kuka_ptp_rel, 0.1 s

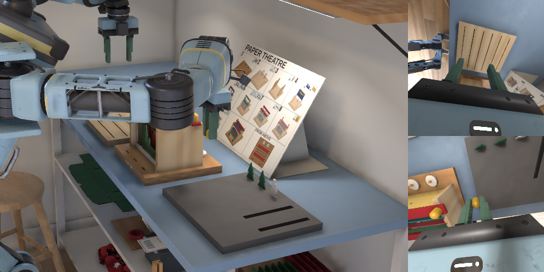R joints 120 37 -85 94 91 -95 50, 548 -185 929, 0 0 -100, 12 -99 0, 17. L joints 148 60 -105 114 107 -94 -34, 449 302 1002, -1 0 -100, 100 6 -1, 55. Torso joints 370. Base. Camera -74 -1633 1535, 36 86 -36, 93 -37 3

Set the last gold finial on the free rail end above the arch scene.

R: PTP_REL {A1 1.35, A2 -0.63, A3 -0.03, A4 2.57, A5 1.78, A6 -0.29, A7 2.94}
R: GRIP(0.0)
L: PTP_REL {A1 -0.26, A2 -0.02, A3 -0.14, A4 0.05, A5 -0.16, A6 0.22, A7 0.02}
SET_torso({t1 1.8})
